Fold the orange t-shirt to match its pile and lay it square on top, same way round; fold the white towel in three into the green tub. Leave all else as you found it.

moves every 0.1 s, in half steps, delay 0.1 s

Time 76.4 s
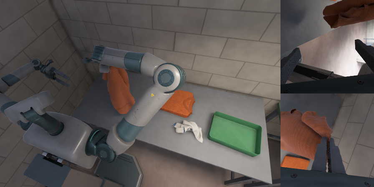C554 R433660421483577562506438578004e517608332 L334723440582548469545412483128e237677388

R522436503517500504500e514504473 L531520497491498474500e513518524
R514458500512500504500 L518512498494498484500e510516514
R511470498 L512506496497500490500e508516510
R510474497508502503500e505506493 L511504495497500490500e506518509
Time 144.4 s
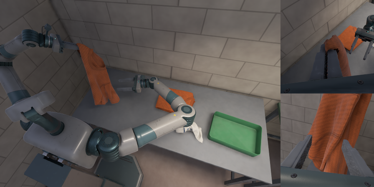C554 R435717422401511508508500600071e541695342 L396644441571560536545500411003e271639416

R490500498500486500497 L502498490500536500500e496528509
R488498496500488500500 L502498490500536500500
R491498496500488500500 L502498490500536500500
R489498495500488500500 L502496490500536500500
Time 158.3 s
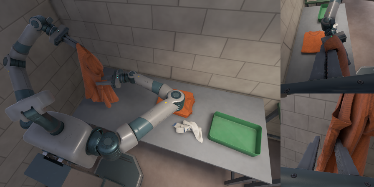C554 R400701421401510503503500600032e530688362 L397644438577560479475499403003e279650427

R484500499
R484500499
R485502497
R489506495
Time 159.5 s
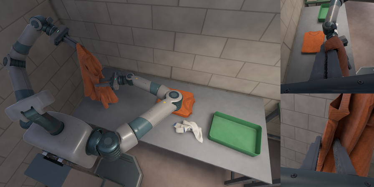C554 R396707421401510503503500600029e528692364 L397644438577560479475499403003e279650427

R499534494
R499534494
R499530494
R499526494
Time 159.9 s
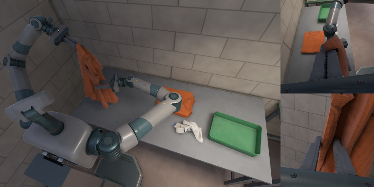C554 R395712420401510503503500600029e527696363 L397644438577560479475499403003e279650427

R501520496
hold
hold
hold
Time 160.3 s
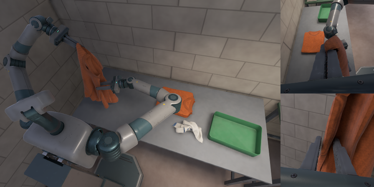C554 R395715420401510503503500600029e527698363 L397644438577560479475499403003e279650427

hold
hold
hold
hold
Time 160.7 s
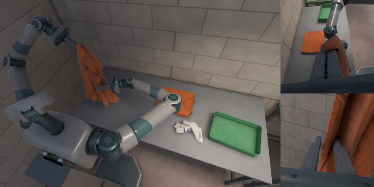C554 R395715420401510503503501600029e527698363 L397644438577560479475499403003e279650427

hold
hold
hold
hold
hold
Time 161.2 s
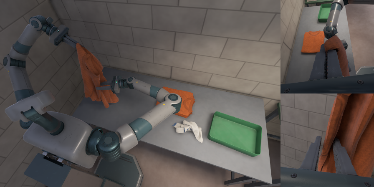C554 R395715420401510503503500600029e527698363 L397644438577560479475499403003e279650427

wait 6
R500498497500500500471
hold
hold
hold
hold
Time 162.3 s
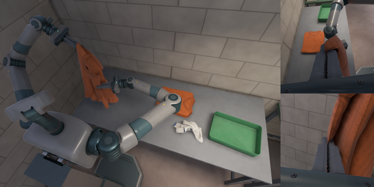C554 R395715420401510503503501600003e527698363 L397644438577560479475499403003e279650427

hold
hold
hold
hold
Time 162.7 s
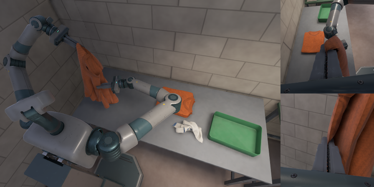C554 R395715420401510503503501600003e527698363 L397644438577560479475499403003e279650427

hold
hold
R512496494501502498500 L500498497
R523492492501502496500e515474489
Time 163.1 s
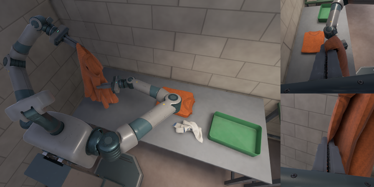C554 R395715420401510503503501600003e527698363 L396644438577560479475499403003e279650427

R542486488500506490500 L497500500
R559480485498508486500 L497502500
R578476484497512480500 L496504502
R590470483496512478500 L495506504
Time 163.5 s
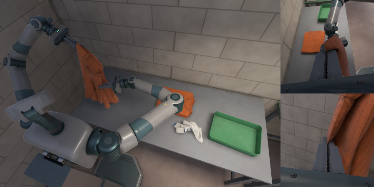C554 R401714419401515506506501600003e532689358 L396644438577560479475499403003e279651426

R596466482497514476500 L494506505
R599464481496514475500 L494508505
R595462483496516475500e538400424 L494508505
R592460484496516475500e531398424 L494508505
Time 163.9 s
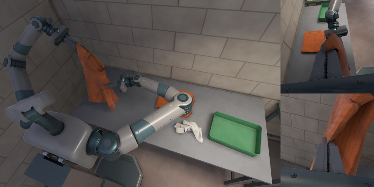C554 R416709417405527513514501599003e540674347 L395645440577560479475499403003e278652426

R588458486496516475500e523402428 L494506505
R584458488496514475500e514404434 L494508505
R578456489496514475500 L495506504
R573456490496514475500 L495508504
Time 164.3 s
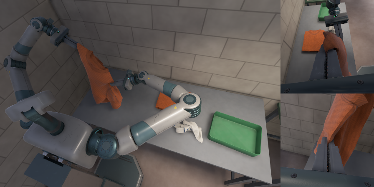C554 R431702415411541520523501597003e543660335 L394647441577560479475499403003e277653426

R568454494496516475500 L495508504
R562452495496516475500 L498508503
R557450499498514474500 L498508503503500502500
R552450500500512473500 L499508502509500504500
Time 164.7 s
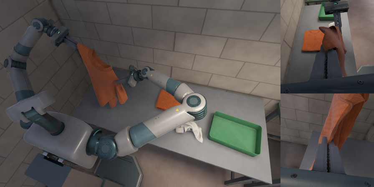C554 R440696415418551526530500595003e543647327 L394648442577560479475499403003e277654426

R548448502503510471500 L498510503514500508500
R545448502506508470500 L498512503521500512500
R544444504509508470500e476426471 L498512503524500514500
R544444504509506470500e473426472 L497512505526500516500
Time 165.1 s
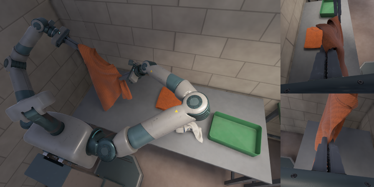C554 R447689415428562530534494594003e540637322 L394650443574565484475505403003e278653426

R544440504512506469500e472430473 L498510506526500516500
R541438504512506469500 L498512506526500516500
R540436506512506469500 L497512505526500516500
R537434506510506468500 L497510505527500514500
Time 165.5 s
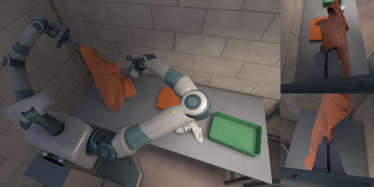C554 R454679416441571537535482592003e536626317 L394653444568573494473517405003e279649426

R536434508509506470500 L497510505527500514500
R532432510509506470500e473458493 L497510505528500515500e510474497
R529430511512506469500 L495510507527500517500
R528428512511506471500 L495510507526500516500
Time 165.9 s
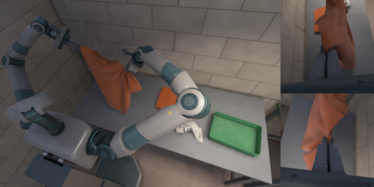C554 R459670418452577541535473590003e532619315 L393654445563578504472527408003e280646426

R524432512511504471500e472462502 L497508505524500514500
R519438511508504474500e478472511 L498508503521500512500
R511450508508504479500 L496506502518500510500
R508462506506504485500 L497504500514500508500
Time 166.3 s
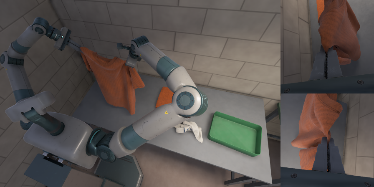C554 R463660420466581547532463587003e528614315 L393656447556581514469537412003e282643425

R503476502
R503486500
hold
hold
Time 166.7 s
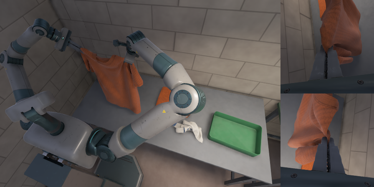C554 R463657421470582549531460586003e527612315 L392657447555582517469539414003e282642425

hold
hold
hold
hold
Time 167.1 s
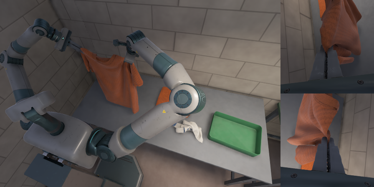C554 R464657421470582549531460586003e527612315 L393657447555582518469539414003e282642425

hold
hold
hold
hold
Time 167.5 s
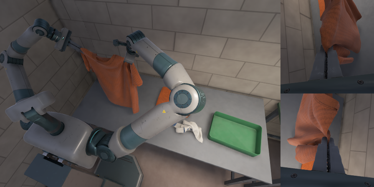C554 R464657421470582549531460586003e527612315 L393657447555582517469539414003e282642425

hold
hold
hold
hold
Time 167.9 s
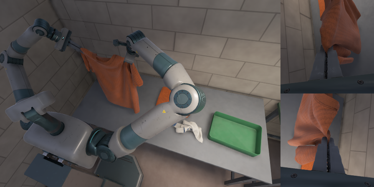C554 R464657421470582549531460586003e527612315 L393657447555582517469539414003e282642425

hold
hold
R501498496 L497498498
R503498495
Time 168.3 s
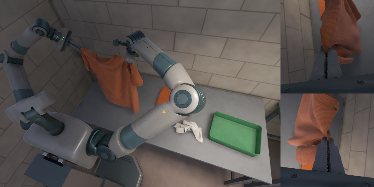C554 R464657421470582549531460586003e527612315 L393657447555582517469539414003e282642425

L494498498
R506498495 L494498498
R506498495 L493498500
R506498495 L493498500
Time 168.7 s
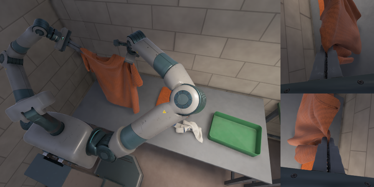C554 R464657421470582549531460586003e527612314 L392657447555582517469539414003e281642425

R506498495 L493498500
R506498495 L493498500
R506498495 L494498498
L494496498
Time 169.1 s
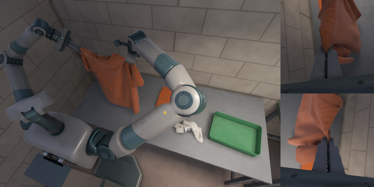C554 R465657420470582549531460586003e528613314 L391657448555582517469539414003e281643425

R505498493 L494496498
R505498493 L493498500
R506498495 L491498499
R506498495 L491498499
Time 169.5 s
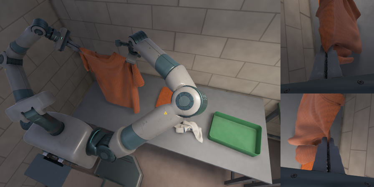C554 R466657420470582549531460586003e528614313 L390657448555582517469539414003e280643424

L491498499
R506498495 L493498500
L493498500
R506496495 L493498500
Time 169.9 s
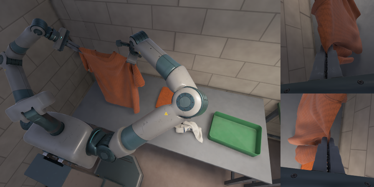C554 R467657420470582549531460586003e529614313 L389657448555582517469539414003e279643424

R506496495
R506496495 L494498498
R505498493 L494498498
R505498493 L491498499
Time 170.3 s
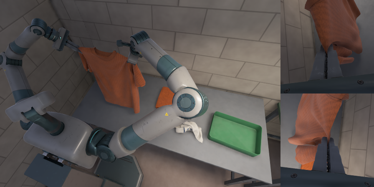C554 R468657419470582549531460586003e529615312 L388657449555582517469539414003e279644424

R505498493 L491498499
R506498495 L491498499
R506498495 L493498500
R506498495 L493498500
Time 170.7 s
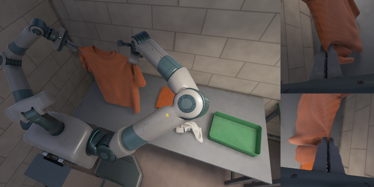C554 R469657419470582549531460586003e530615312 L387657449555582517469539414003e278644424

R506498495
R506498495 L493496500
R506498495 L493496500
R506498495 L491496499
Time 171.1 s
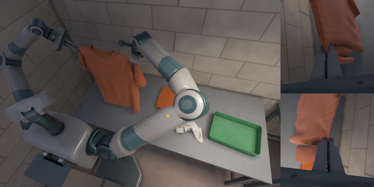C554 R470657419470582549531460586003e530616311 L386657449555582517469539414003e277644423

R506498495
R506498495 L493498500
R506498495 L493498500
R506498495 L493498500
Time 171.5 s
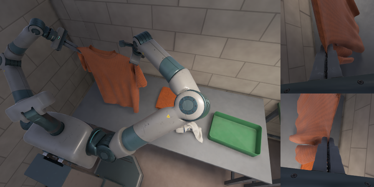C554 R471657418470582549531460586003e531616311 L385657450555582518468539414003e277645423

R506498495 L491498499
R505498493 L491498499
R505498493 L491498499
R505496493 L493498500
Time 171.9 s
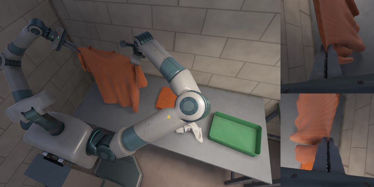C554 R472657418470582549531460586003e531617311 L384657450555582518469539414003e276645423

R506496495 L493496500
R507496493 L493496500
R500498497 L500498497
L501498496
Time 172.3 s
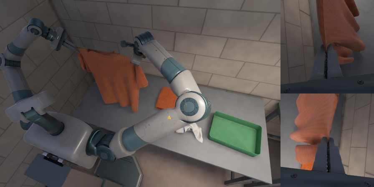C554 R473657418470582549531460586003e532617310 L383657450555582518469539414003e276645423

hold
hold
hold
hold
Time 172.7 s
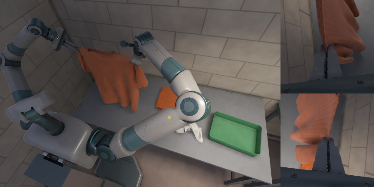C554 R472657418470582549531460586003e531617310 L384657450554582518469539414003e276645423

hold
hold
hold
hold
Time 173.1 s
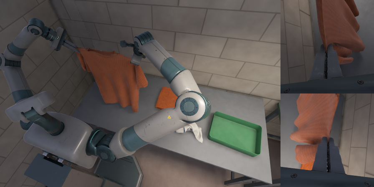C554 R472657418470582549531460586003e531617310 L384657450555582518469539414003e276645423

hold
hold
hold
hold
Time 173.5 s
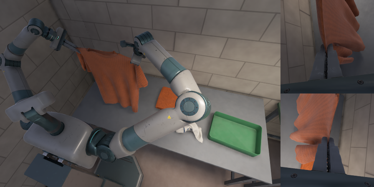C554 R472657418470582549531460586003e531617310 L384657450555582518469539414003e276645423

hold
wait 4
L500496497 B503498500
B512493500
B525486499
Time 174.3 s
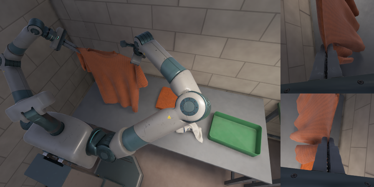C554 R472657418470582549531460586003e533617312 L384657450555582518469540414003e278645424

B535480499
R516506509 B537479499
L513502506499500502500 B532482499
B520489499
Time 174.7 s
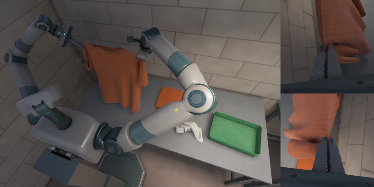C554 R488658431469582548532461586003e545617322 L400658464554582517468539414003e291645435

hold
hold
hold
hold
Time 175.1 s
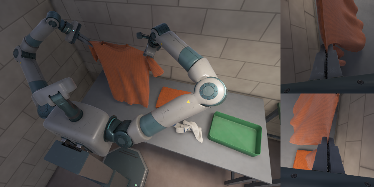C554 R487656430470582549531460586003e546616322 L400656462554582517468539414003e291645435

hold
hold
hold
hold
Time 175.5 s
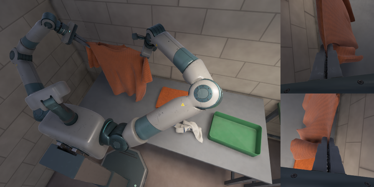C554 R488657432470582548532461586003e546617323 L400658464554582517468539413003e292645436

hold
hold
hold
hold
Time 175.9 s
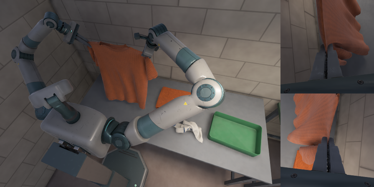C554 R487656430470582549531460586003e546617322 L399657462554582517468539414003e292645436

hold
hold
R501498496
L499496494
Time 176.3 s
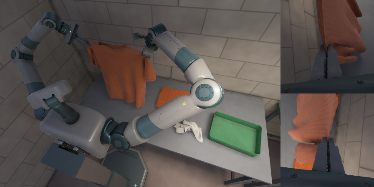C554 R488657431470582549531461586003e546617323 L400657464554582517468539414003e292645436

R498496486500504500500 L502496497503502500500
R501500481500508500500 L508498503504506501500
R504504473498514499500e506506487 L521502512506510502500
R507508466497520500500e511512481 L534504521509514501500
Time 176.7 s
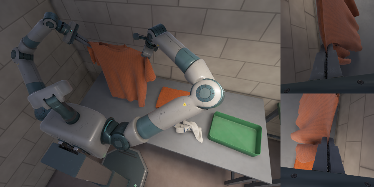C554 R487657428471582550534460585003e547617321 L401657464554582517466540415003e293645437

R509510455497526500500e511512474 L546508528509516501500
R510510448497532500500e511512471 L557510530512520501500
R509510443497534500500e512514472 L560510533513522502500
R503510441496536499500e512514479 L564508530515522503500
